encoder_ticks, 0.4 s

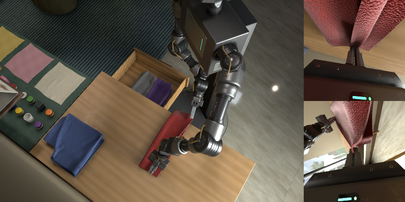R joints 11 -7 -118 72 58 -25 -68, 206 227 826, 60 72 -36, -23 -27 -93, 3. L joints 66 48 -122 87 -13 -45 -34, 562 446 827, 58 24 -78, -50 86 -11, 4. Torso joints 876. Base. Camera 667 834 2482, -15 -43 -89, -93 37 -3
2168,1967,707,2865,2705,1768,1279,3,2804,2597,658,3034,1903,1539,1663,4,876,0,0,2048

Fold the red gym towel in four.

2169,1967,706,2866,2704,1767,1278,3,2803,2596,658,3032,1903,1540,1663,16,876,0,0,2048
